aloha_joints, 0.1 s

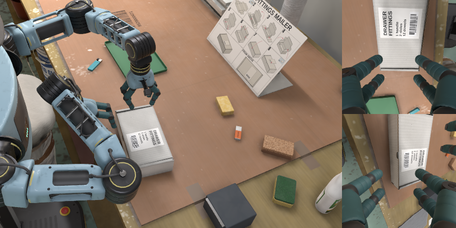R joints 83 16 -77 137 62 -116 107, 336 -12 176, 53 2 -85, 85 3 53, 50, tips 18 -33 131, 19 33 131, -19 33 131, -19 -33 131. L joints 95 25 -80 93 94 -101 70, 471 62 189, 2 0 -100, -100 -3 -2, 50, tips 19 33 131, 19 -34 131, -19 -34 131, -19 34 131. Torso joints 641. Base. Camera 270 -739 1061, 24 62 -75, 96 -28 8
[1.651, 0.442, -1.397, 1.622, 1.633, -1.766, 1.223, 0.45, 0.019, 0.033, 0.131, 0.019, -0.034, 0.131, -0.019, -0.034, 0.131, -0.019, 0.034, 0.131, 1.448, 0.283, -1.337, 2.383, 1.089, -2.017, 1.873, 0.45, 0.018, -0.033, 0.131, 0.019, 0.033, 0.131, -0.019, 0.033, 0.131, -0.019, -0.033, 0.131, 0.641, 0.000, 0.000, 0.000]

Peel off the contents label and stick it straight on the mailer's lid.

done
